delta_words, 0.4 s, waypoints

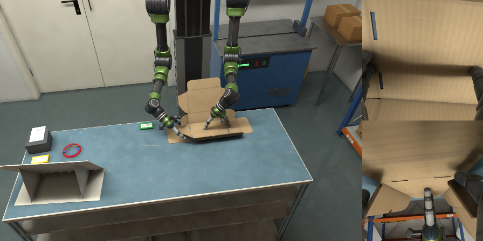R -18 1221 1203, 75 65 10, -13 0 99, 126, tips 0 -79 142, 12 50 150, -12 80 142. L 188 1239 1238, 1 100 0, -99 1 -15, 126, tips 0 75 145, 12 -74 147, -12 -74 147. Base. Camera 2055, -2 69 72, 100 3 0

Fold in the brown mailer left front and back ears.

R right 39 up 4 away 4 tipright 1 close 61t500536508i500479495m500468508 L right 1 down 13 away 2 tipleft 1 close 9t500500500i500503502m500506502 B500500500
